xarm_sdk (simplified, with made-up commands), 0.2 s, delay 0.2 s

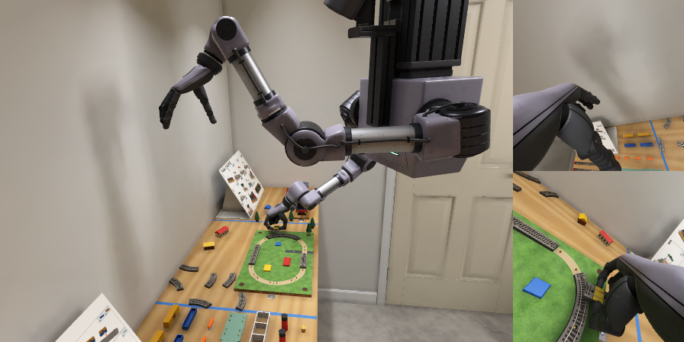R 283 -475 892, 0 0 -100, 86 -51 0, 10, tips 15 28 108, 22 62 109, 5 44 65, -12 42 57, -28 39 52. L 623 -33 1485, 0 0 -100, -100 0 0, 96, tips 15 12 123, 26 -105 124, 5 -106 125, -16 -106 122, -40 -102 103. Base. Camera 640 812 1606, -20 -93 -30, -97 23 -5
right.set_servo_cartesian([283.0, -475.2, 891.8, 179.8, 0.0, 59.5])
right.set_gripper_position(92)
right.move_thumb(14.9, 27.5, 107.9)
right.move_index(22.2, 61.8, 109.1)
right.move_middle(5.0, 43.9, 64.8)
right.move_ring(-11.7, 41.9, 57.1)
right.move_little(-27.5, 39.2, 51.9)
left.set_servo_cartesian([623.2, -33.4, 1484.6, -179.9, 0.0, -90.0])
left.set_gripper_position(850)
left.move_thumb(15.0, 12.0, 123.1)
left.move_index(25.9, -105.4, 124.4)
left.move_middle(5.0, -106.2, 125.3)
left.move_ring(-16.1, -106.3, 121.7)
left.move_little(-39.7, -102.0, 103.2)
base.move(0.0, 0.0, 0.0)

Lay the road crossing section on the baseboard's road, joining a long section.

right.set_servo_cartesian([282.7, -474.3, 891.4, 179.8, 0.1, 59.6])
right.set_gripper_position(58)
right.move_thumb(15.4, 29.6, 107.1)
right.move_index(21.3, 58.2, 107.6)
right.move_middle(5.0, 43.9, 64.7)
right.move_ring(-11.5, 41.5, 57.5)
right.move_little(-27.1, 38.4, 52.5)
left.set_servo_cartesian([623.1, -32.7, 1484.5, -179.9, 0.0, -90.0])
base.move(-37.7, 92.1, 0.1)
